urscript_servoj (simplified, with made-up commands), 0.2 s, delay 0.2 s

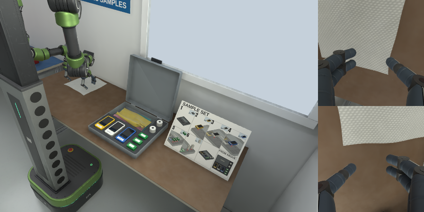R joints -40 2 82 17 -104 41, 365 30 87, 24 0 -97, 97 0 24, 54, tips 0 -36 145, 12 35 147, -12 35 147. L joints 0 -12 96 0 -111 0, 365 222 86, 24 0 -97, -97 0 -24, 54, tips 0 36 146, 12 -35 147, -12 -35 147. Torso joints 823. Base. Camera -579 -1152 982, 70 40 -59, 55 -83 9
right: servoj([-0.6968, 0.0351, 1.4397, 0.2941, -1.8198, 0.7215])
right: rq_move(146)
right: set_thumb([0.000, -0.036, 0.145])
right: set_index([0.012, 0.035, 0.147])
right: set_middle([-0.012, 0.035, 0.147])
left: servoj([-0.0012, -0.2021, 1.6794, -0.0013, -1.9319, 0.0010])
left: rq_move(146)
left: set_thumb([0.000, 0.036, 0.146])
left: set_index([0.012, -0.035, 0.147])
left: set_middle([-0.012, -0.035, 0.147])
set_torso([0.823])
set_base([0.000, 0.000, 0.0000])

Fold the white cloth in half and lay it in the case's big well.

right: servoj([-0.6834, 0.0233, 1.4530, 0.2936, -1.8223, 0.7083])
right: set_thumb([0.000, -0.035, 0.145])
left: servoj([-0.0229, -0.2027, 1.6842, 0.0034, -1.9359, 0.0236])
left: rq_move(145)
set_base([0.000, 0.055, 0.0017])
